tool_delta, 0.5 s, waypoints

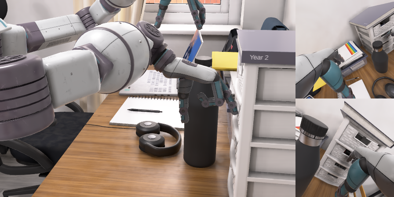R 155 381 920, 25 96 -7, 93 -26 -25, 77, tips 22 -7 153, 21 127 153, 9 54 93. L 102 209 1296, 0 100 0, -99 0 15, 119, tips 22 14 152, 30 -130 154, 6 -130 154. Camera 607, 0 35 94, 100 1 0

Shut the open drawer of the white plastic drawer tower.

R486462460500500500499t500500500i501498502m500500500 L500500500
